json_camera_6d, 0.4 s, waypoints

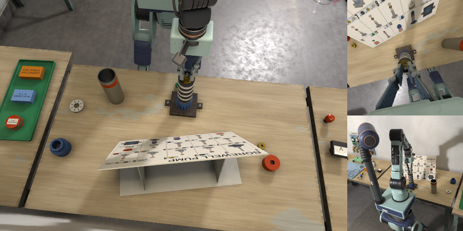R 41 -125 677, -1 39 92, -99 -10 3, 16. Base. Camera 784, 1 -40 -92
{"arm": {"position": [0.041, -0.125, 0.677], "rotation": [-0.106, 0.914, -0.392, -0.994, -0.101, 0.034], "gripper": 0.016}, "base": [0.000, 0.000, 0.000]}

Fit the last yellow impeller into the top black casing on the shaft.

{"arm": {"position": [0.040, -0.125, 0.677], "rotation": [-0.107, 0.914, -0.392, -0.994, -0.102, 0.034], "gripper": 0.032}, "base": [0.000, 0.000, 0.000]}
